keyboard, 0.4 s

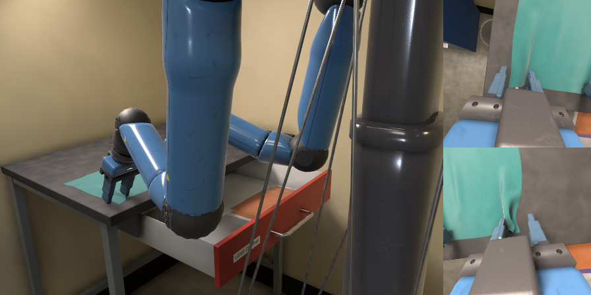R -162 392 1048, -35 89 28, 63 0 77, 45. L -285 391 897, -35 89 29, 63 0 77, 44. Base. Camera 1210, -1 29 96, 100 3 0

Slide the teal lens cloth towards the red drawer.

R> d3 w4 z5 L> a3 s3 z6
